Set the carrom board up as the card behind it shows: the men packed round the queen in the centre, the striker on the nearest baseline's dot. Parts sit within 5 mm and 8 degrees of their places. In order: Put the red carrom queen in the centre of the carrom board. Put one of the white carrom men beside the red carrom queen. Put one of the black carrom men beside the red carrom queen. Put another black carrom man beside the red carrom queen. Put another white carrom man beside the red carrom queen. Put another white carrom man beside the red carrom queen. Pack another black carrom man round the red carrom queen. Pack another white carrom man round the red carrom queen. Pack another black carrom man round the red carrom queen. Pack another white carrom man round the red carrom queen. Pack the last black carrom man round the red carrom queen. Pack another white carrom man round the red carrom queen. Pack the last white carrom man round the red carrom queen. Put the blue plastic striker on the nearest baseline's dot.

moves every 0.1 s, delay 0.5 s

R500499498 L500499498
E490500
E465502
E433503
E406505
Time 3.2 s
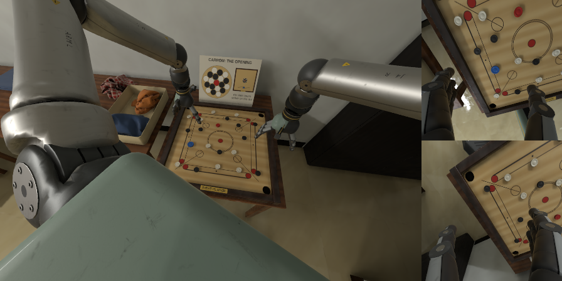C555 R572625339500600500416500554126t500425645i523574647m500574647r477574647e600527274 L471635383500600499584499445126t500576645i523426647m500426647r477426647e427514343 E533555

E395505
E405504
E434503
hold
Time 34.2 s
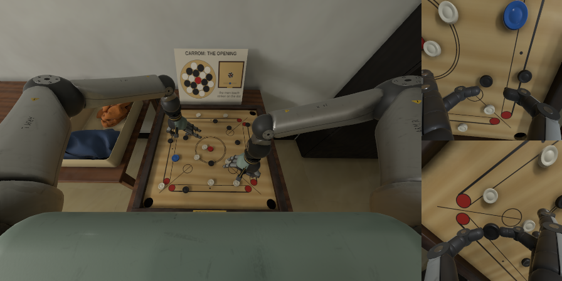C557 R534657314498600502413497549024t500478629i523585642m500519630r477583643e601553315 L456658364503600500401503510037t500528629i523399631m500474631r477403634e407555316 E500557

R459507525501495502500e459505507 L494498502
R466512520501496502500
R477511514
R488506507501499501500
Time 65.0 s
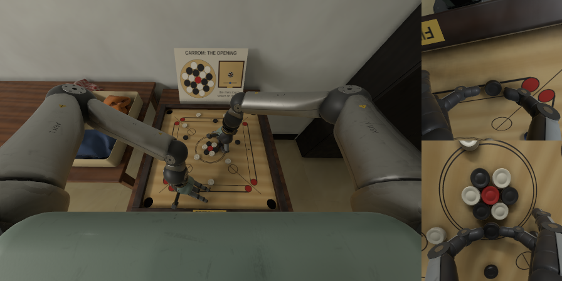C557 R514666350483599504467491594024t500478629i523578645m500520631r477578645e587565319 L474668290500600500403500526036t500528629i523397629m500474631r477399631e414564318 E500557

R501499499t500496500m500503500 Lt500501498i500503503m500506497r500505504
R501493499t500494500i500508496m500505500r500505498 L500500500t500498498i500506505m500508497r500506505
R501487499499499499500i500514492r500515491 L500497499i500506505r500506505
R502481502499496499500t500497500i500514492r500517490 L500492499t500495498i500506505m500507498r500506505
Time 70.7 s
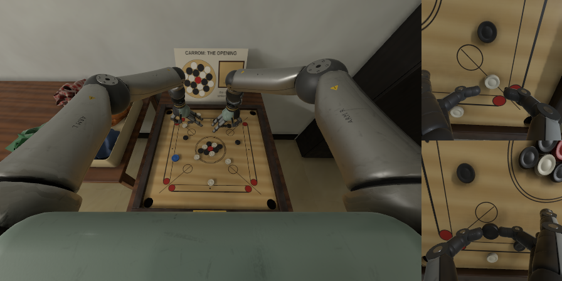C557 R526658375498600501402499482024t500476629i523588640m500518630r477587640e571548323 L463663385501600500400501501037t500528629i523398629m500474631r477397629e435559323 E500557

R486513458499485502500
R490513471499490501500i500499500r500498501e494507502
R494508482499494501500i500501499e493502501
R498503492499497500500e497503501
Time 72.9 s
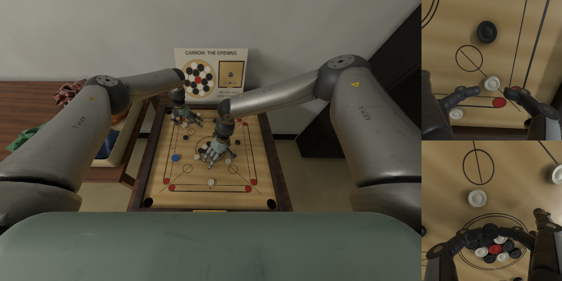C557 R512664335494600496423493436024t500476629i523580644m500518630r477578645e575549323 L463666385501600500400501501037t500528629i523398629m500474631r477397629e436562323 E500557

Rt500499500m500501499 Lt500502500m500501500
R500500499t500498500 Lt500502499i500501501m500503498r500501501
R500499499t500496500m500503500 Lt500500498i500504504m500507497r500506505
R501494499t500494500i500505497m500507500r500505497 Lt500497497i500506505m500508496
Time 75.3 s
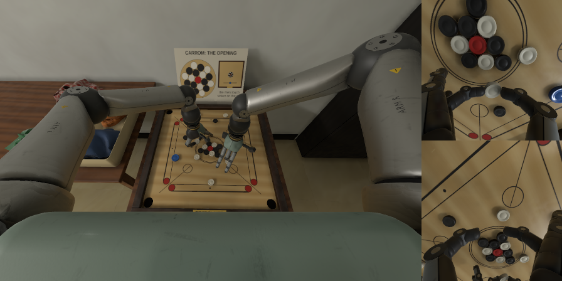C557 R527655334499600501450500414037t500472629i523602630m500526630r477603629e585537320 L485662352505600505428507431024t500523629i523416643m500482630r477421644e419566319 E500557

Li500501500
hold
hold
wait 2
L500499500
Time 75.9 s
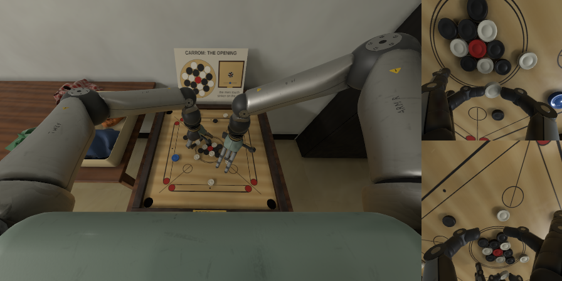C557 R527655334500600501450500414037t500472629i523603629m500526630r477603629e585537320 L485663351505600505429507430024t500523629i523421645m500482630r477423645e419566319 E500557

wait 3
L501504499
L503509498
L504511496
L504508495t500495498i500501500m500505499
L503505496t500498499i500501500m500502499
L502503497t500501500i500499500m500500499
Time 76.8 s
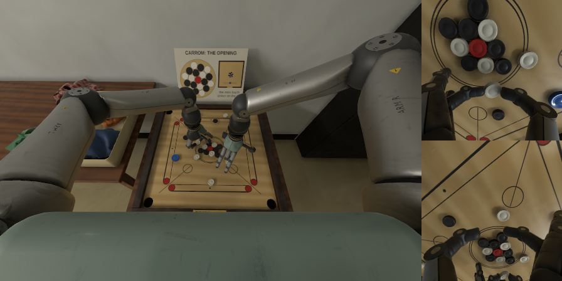C557 R527655334500600501450500414037t500472629i523603629m500526630r477603629e585537320 L485663351505600505429507430024t500523629i523421645m500482630r477423645e419567319 E500557

Lm500499500
Lt500501500m500499500
L500500499t500502500i500502501m500499500
L500499499t500504500m500497500
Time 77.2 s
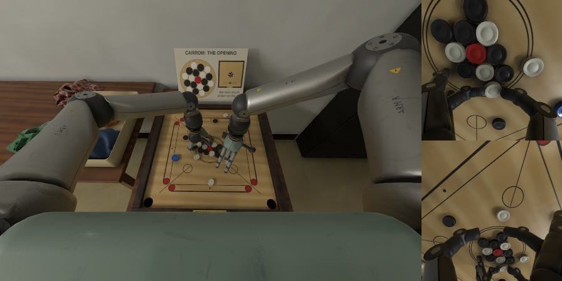C557 R527655334500600501450500414037t500472629i523603629m500526630r477603629e585537320 L487667350505600505429507430024t500523629i523422645m500481630r477423645e420569319 E500557

L499493499t500506500i500496498m500494500r500493497
R500500499 L498487500t500504500i500489493r500490495
R499502496 L495481503500503501500t500502500i500484490r500482490
R497505493 L489479506499508501500i500485490r500484490
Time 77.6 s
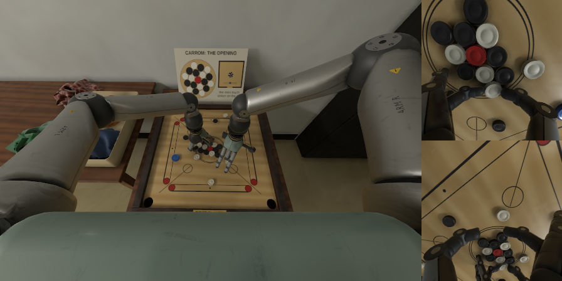C557 R527655334500600501450500414037t500472629i523603629m500526630r477603629e585538320 L487667350506600505429508430026t500524629i523420644m500480630r477422645e420569319 E500557

R494511487 L478482513498516502500i500488491r500489491e492480501
R493516483 L469489520498522503500i500492494r500494495
R494514486 L465500523498525503500i500495496r500495496
R496508491e499514501 L465510522498525503500t500499500
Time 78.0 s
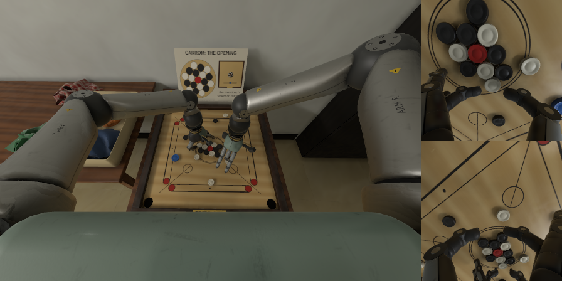C557 R527655333500600501450500414037t500472629i523603629m500526630r477603629e584538320 L486663351505600505428507431036t500529629i523411639m500475630r477411640e419567319 E500557

R498503495e502510500 L474512516499519503500
Re501503500 L485508509500512502500
L494503503
hold
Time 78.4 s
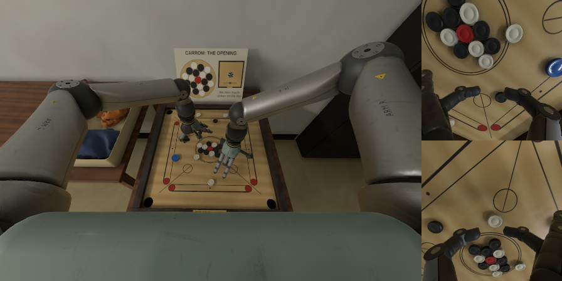C557 R524661328500600501450500414037t500472629i523603629m500526630r477603629e582543322 L474659359503600501410503456037t500529629i523398630m500474630r477399630e416560319 E500557

hold
hold
hold
R500507500
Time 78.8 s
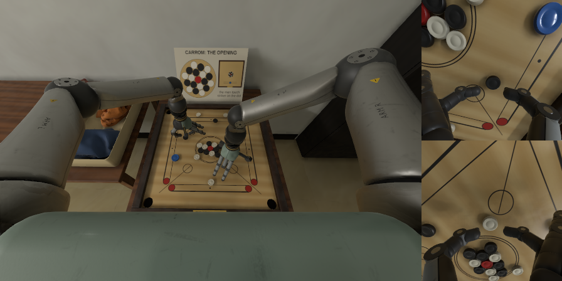C557 R524662327500600501450500414037t500472629i523603629m500526630r477603629e582544321 L466662363500600500403500475036t500528629i523398629m500474630r477398630e416560319 E500557

R501514500
R501514499
R500509500t500502500m500499500e501512500 Le502501500
R500505499t500505500m500495500
R501503499t500508500m500492500
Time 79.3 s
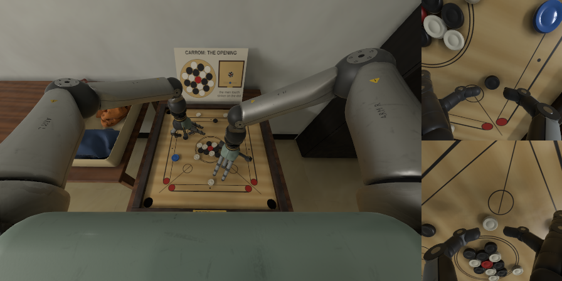C557 R524663327500600501450500414037t500472629i523603629m500526630r477603629e582545322 L466662364500600500403500475036t500528629i523398629m500474630r477398630e416560319 E500557

R500501499t500504500m500496500
Rt500501499i500498501m500498499r500499501
Rt500502498i500495504m500495497r500496503
Rt500503498i500494505m500493497r500493506
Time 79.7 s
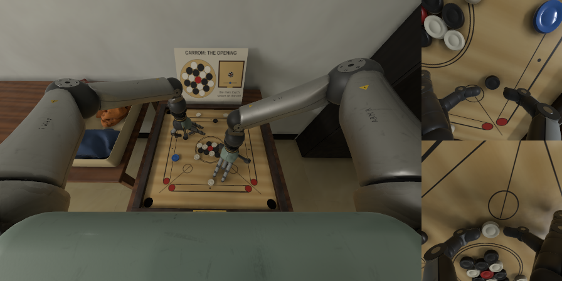C557 R524668327500600500450500414034t500473629i523603629m500525630r477603629e582550322 L466663363500600500403500474036t500528629i523398629m500474630r477398630e416560319 E500557

R500499499i500494505r500494505
R501497500t500505498i500494505m500493498r500494505
R501492500i500494505r500493505
R500486500i500493505r500493505
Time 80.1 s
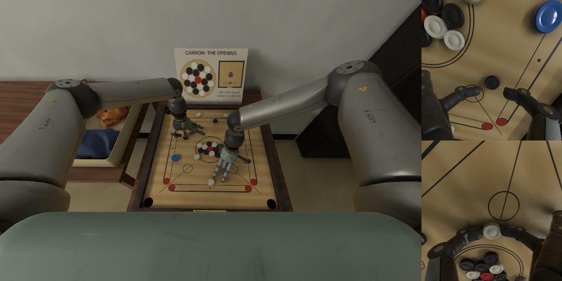C557 R524668327500600501450500414027t500477629i523600631m500521630r477601631e582550322 L466663364500600500403500475036t500528629i523398629m500474630r477398630e416560319 E500557

R498480504500497500500t500506498i500493505m500494498r500494504
R497479510499493501500i500493504r500493504 L500499499
R494489522497488501500i500493504m500493498r500494504
R491499531496483501500r500494503
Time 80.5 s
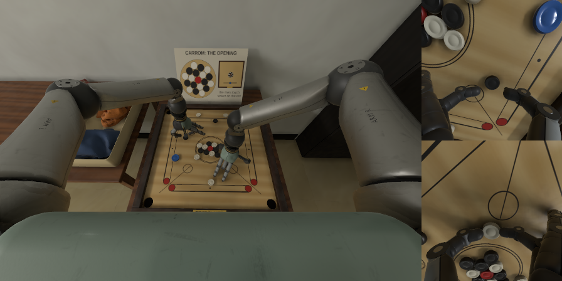C557 R524667327499600500450500414024t500477628i523595635m500519629r477595636e583549322 L466663364500600500403500475036t500528629i523398629m500474630r477398630e416560319 E500557

R492505525496486501500i500494503r500495503
R495506515498491501500
R498503506499496501500i500495502r500497501
hold
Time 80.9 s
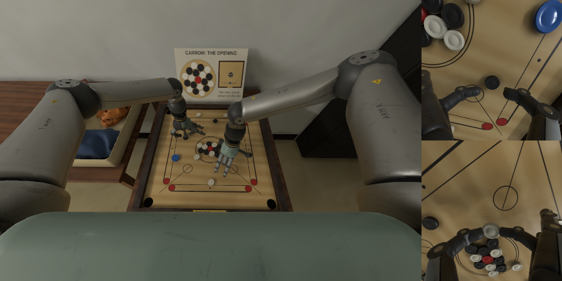C557 R522660333499600498459498409024t500478629i523586641m500519629r477587641e582545322 L466663364500600500403500475036t500528629i523398629m500474630r477398630e416560319 E500557

Ri500497501
R501500499501500500500r500497501
hold
R500499499
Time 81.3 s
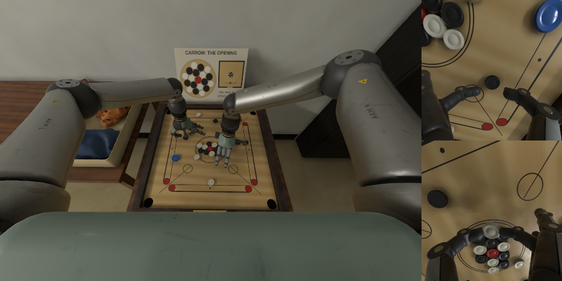C557 R520662340498600493474493404024t500478629i523581644m500519630r477582644e577546322 L466663363500600500403500475036t500528629i523398629m500474630r477398630e416560319 E500557

hold
hold
R499504500
R498509501
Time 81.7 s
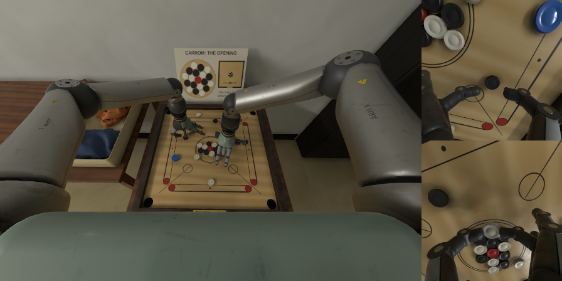C557 R520662341498600494474494404024t500478629i523578645m500519630r477578645e577546323 L466663364500600500403500474036t500528629i523398629m500474630r477398630e416560319 E500557

R498510500
R498508500t500505498m500495499
R499505499t500502499m500498499
R500502499t500499500m500500499
R500502499500500500500m500501500
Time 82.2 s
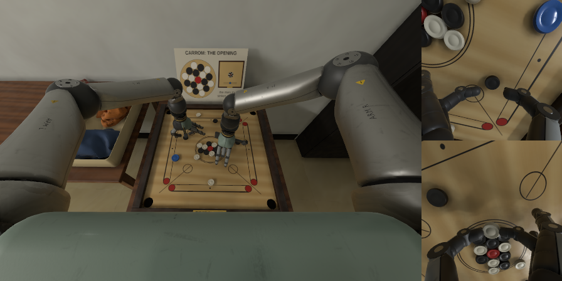C557 R519664341498600494474494404024t500478629i523578645m500519630r477578645e576547323 L466663364500600500403500475036t500528629i523398629m500474630r477398630e416560319 E500557

Rt500499500
Rt500498500m500501500
R502500498t500496500m500503500
R507500497t500495500i500505497m500505500r500507497e503497501
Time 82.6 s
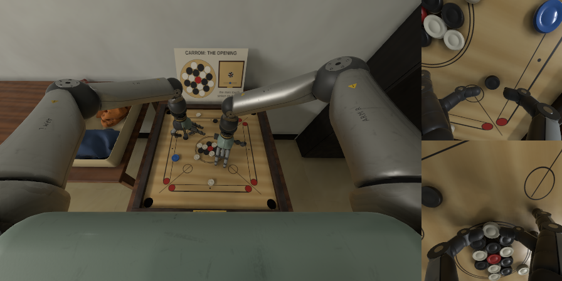C557 R519666341498600494474493404025t500478629i523578645m500520630r477578645e575549323 L466663364500600500403500475036t500528629i523398629m500474630r477398630e416560319 E500557

R513501495502500499500t500503500i500525484m500499501r500525484 L500500499
R515502495504500499500t500507500i500523485m500496501r500523485 L500506499
R512502496505500499500 L501513499
R508501497t500505500m500495500 L501513499
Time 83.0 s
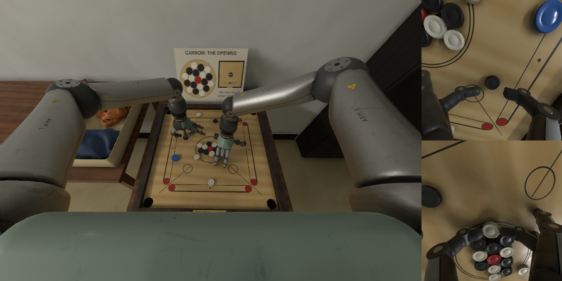C557 R519667341497600493474492404028t500476629i523578644m500521630r477578645e575549323 L466663364500600500403500475036t500528629i523398629m500474630r477398630e416560319 E500557

Rm500495500 L500509499t500498500m500501500
R500499499t500502500 L500505499t500495500m500505500
R497499500t500503500 L500503499t500492500m500508500
R493499501t500501499i500499501m500497499r500499500 Lt500498500m500501500
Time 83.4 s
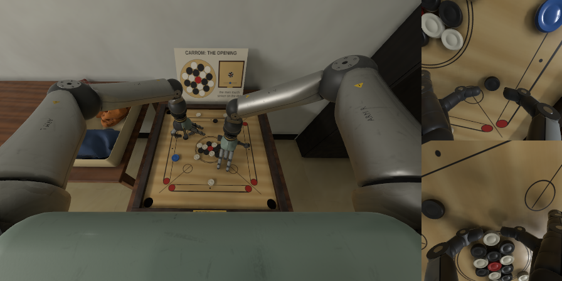C557 R524668340499600497474497404023t500479629i523601631m500520631r477601630e579548322 L466666364500600500403500474036t500528629i523398629m500474630r477398630e417562319 E500557

R490499502i500500501m500499500r500500499 Lt500499499i500502502m500502499r500501500
R491499502t500501500r500501499 Lt500498498i500506505m500505497r500504503
R494499501t500501500m500501500 Lt500497498m500507497r500507506
Li500506505r500507506
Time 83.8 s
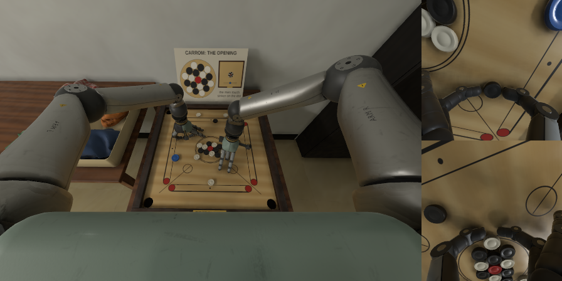C557 R525668340499600498474498404016t500482629i523603629m500515631r477603629e580548322 L466669364500600500403500474029t500524629i523398629m500478630r477398630e417564319 E500557

R500498499i500502498 L499498498t500495499i500506505m500506499r500507505
R503492498 L499493498i500506505r500507505
R505485498t500498500m500502500 L500487498i500506505m500506499
R507480501500497500500t500495500m500505500 L506480498t500494498i500506504m500507498r500507504
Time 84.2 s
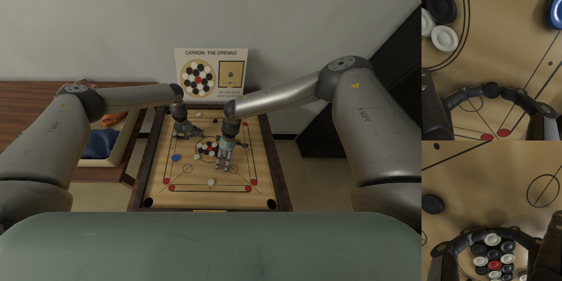C557 R521668341499600498474498404014t500483629i523601630m500514631r477603628e576549323 L467669364501600500403501475026t500523628i523401632m500480629r477402633e417564319 E500557

R508478504500492500500t500491500m500509500 L514478496500500500500r500505503
R512481510501485500500t500490500m500510500 L527480494501501498500i500503502r500505503e513490506
R517487515501478500500 L537487491501500497500t500494497i500504502r500505503
R523493520501470500500e509494497 L543499491501500497500
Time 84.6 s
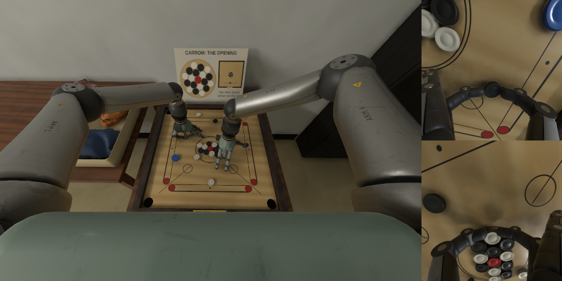C557 R522664340499600498474498404015t500483629i523601631m500515630r477603629e578546322 L466666363501600500403501475024t500523629i523407637m500481630r477409638e416562319 E500557

R526499523501466500500e512504497 L541511491500500497500
R525508521501469500500e511511498 L531511493500500498500i500504502
R520514517501474500500e508516499 L518507496501500498500
R513512511501482500500e503514500 L508503497i500504502r500501500
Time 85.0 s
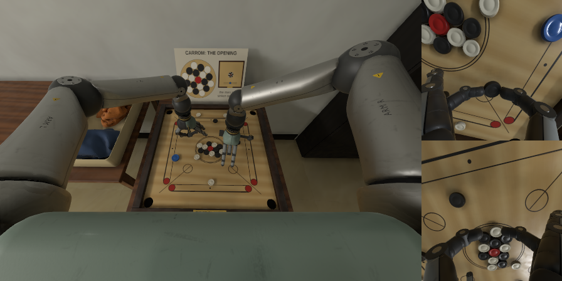C557 R527657345499600499496499400034t500474629i523601631m500525630r477603629e582539321 L477658362503600501403504475024t500522629i523412641m500481630r477415642e420558321 E500557

R507506506501490500500e502509500
R503502503501495500500e502507500 Li500503501r500501500
Li500503501r500503501
hold
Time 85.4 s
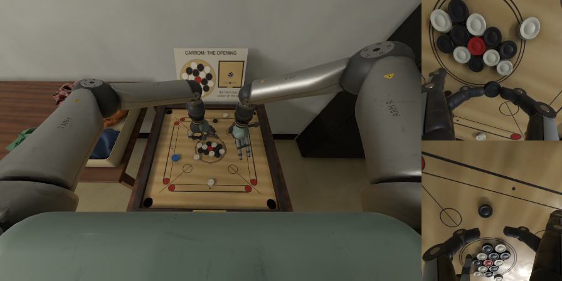C557 R537660354499600500541500409037t500472629i523601631m500527630r477603629e586543320 L491662359506600502403507475024t500522629i523417643m500481630r477418644e428562322 E500557

hold
hold
hold
L499504499
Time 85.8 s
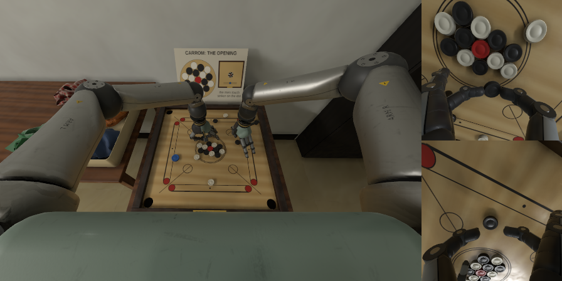C557 R540662356499600500550501413037t500472629i523601631m500527630r477603629e588546320 L492663359507600502403507475024t500522629i523421645m500481630r477420644e428563322 E500557

L499509499
L500510498
L500509497t500495498m500505499
L500505498t500498499m500502499
L500502499t500501500m500500499
Lm500499500
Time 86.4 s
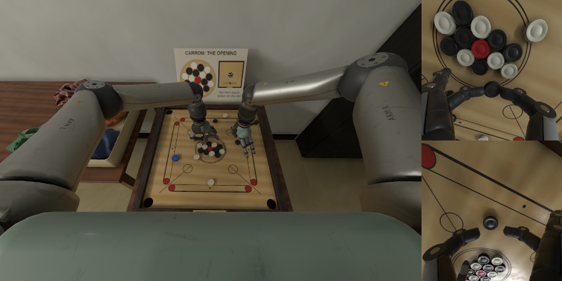C557 R540662356499600500549501413037t500472629i523601631m500527630r477603629e588546320 L491664359507600502403507475024t500522629i523422645m500481630r477421645e429564322 E500557

Lt500501500
Lt500502500m500499500
L499501499t500504500m500497500
L498501505t500505500i500493497m500495500r500493497
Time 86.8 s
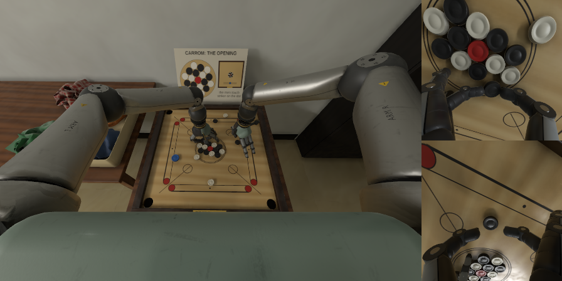C557 R540662356499600500549501413037t500472629i523601631m500527630r477603629e588546320 L492667358507600502404508475024t500522629i523421644m500480630r477421645e429566321 E500557

L496501511499500502500t500497500i500476484m500501501r500476484
L496502512499500504500t500493500i500478485m500504501r500478485
L497502510499500505500
L498500506t500495500i500495496m500505500
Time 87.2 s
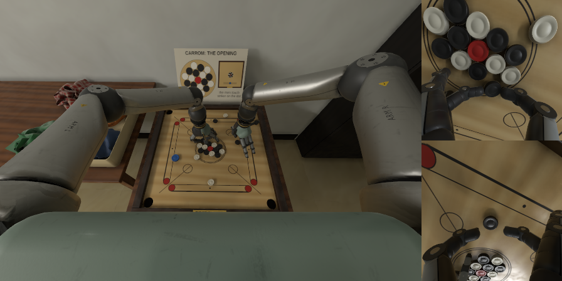C557 R540662356499600500549501413037t500472629i523601631m500527630r477603629e588546320 L492668358508600502404508475027t500524629i523421644m500479630r477421644e429566321 E500557

R500500499 Lm500505500
R500507499 Lt500498500
R500513500 L500499496t500497500
R500513500 L502499491t500499499i500501501m500503499r500501501
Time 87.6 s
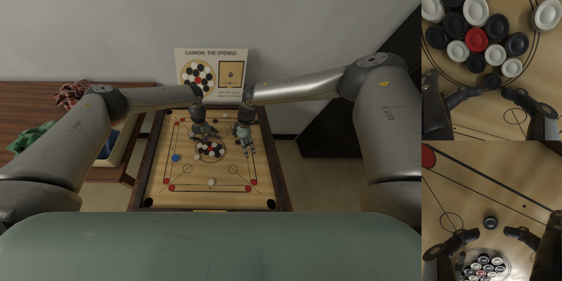C557 R540662356499600500549501413037t500472629i523601631m500527630r477603629e588546320 L490669363505600501403505475025t500522629i523400631m500479631r477401632e435566322 E500557

R500510499t500503500i500502498m500498500 L503499488i500501500m500501500r500499500
R499505499t500507500m500495500 L502499490t500499500
R499501499t500506500m500492500 L501499493t500499500i500499499m500499500
R499500499i500502498m500495500 Li500498498
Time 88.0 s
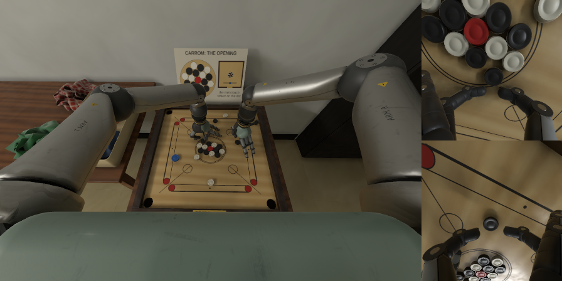C557 R540664356499600500549501413037t500472629i523601631m500527630r477603629e587548320 L490669364503600501403503475016t500519630i523397629m500484631r477398629e435566322 E500557

Rt500497500m500499500
Rt500499499i500501499m500498499r500498502 L499492501i500496496
Rt500502498i500498501m500494497r500494505 L498484504t500502500i500496496m500498500
Rt500504498i500495504m500493497r500494505 L495479506500501500500t500505500m500495500
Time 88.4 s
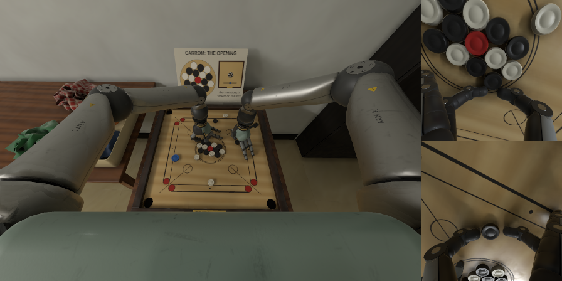C557 R540668357499600500549501413031t500475629i523601631m500524630r477603629e586550320 L491669360503600501403503475014t500517629i523401632m500486631r477397629e434566322 E500557

R500497499i500493506r500494505 L491478508500504500500t500508500m500491500
R499491500t500506498i500492506m500493498r500494505 L482482513500507500500t500510500m500490500
R499486500501499500500i500493505r500494505 L475487520500510500500
R495481500500496500500r500493505 L467493526500513501500
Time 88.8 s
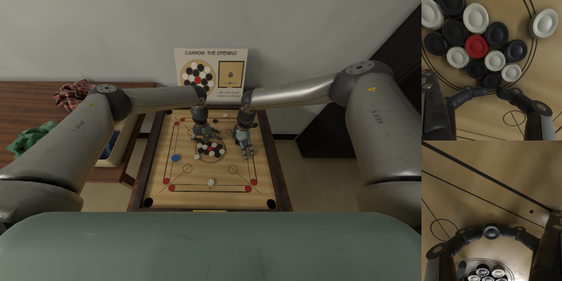C557 R540668357499600500549501413028t500475629i523601631m500521630r477602629e586550320 L491667360503600501403503475014t500517629i523401632m500485630r477399630e433564322 E500557

R489478500500493500500t500506498i500495503m500493498 L461496530500515501500e500489501
R477480502499486499500i500495503 L458498533500516501500
R465484504498478498500i500495503r500496502 L458498534500517501500
R454491506498470498500i500496502r500496502 L458498533500517501500
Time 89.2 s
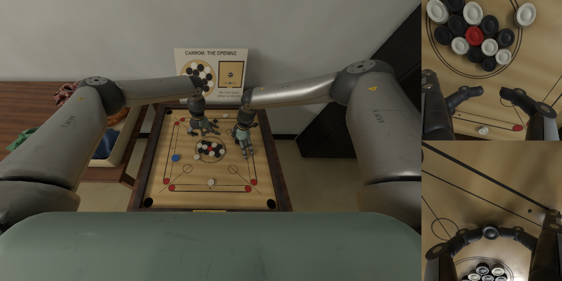C557 R540666357500600500550500413025t500476628i523592638m500519629r477595635e587548320 L485659366503600501402503483031t500525629i523401632m500476631r477399630e429559322 E500557

R449498507499466498500i500496502r500495503e442504507 L460495532500516501500
R451506506499468498500t500506497r500495503e442513504 L464492528501515501500
R461512504499474498500i500497501 L472492522501512501500
R475511502500483499500e467515500 L482493514501508501500
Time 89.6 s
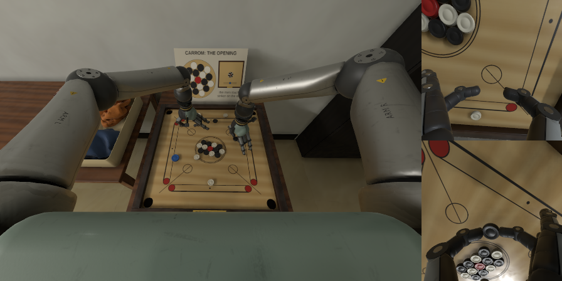C557 R532658358501600499564499423024t500477629i523587641m500519630r477589640e578542322 L468657380502600500400502506037t500528629i523401632m500473631r477399630e430555323 E500557

R486509500501490499500i500497501e481516500 L492496507501505501500
R494503500501495500500i500497501e492511500 L496497501
hold
hold
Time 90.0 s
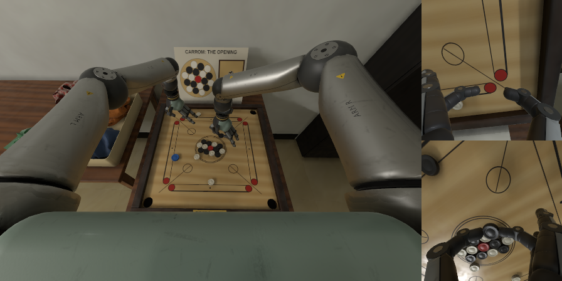C557 R512658360505600498592495460024t500477629i523583643m500519630r477583643e556545324 L452656393501600499404501529037t500528629i523401632m500473631r477399630e441558323 E500557

L500499496
hold
hold
hold
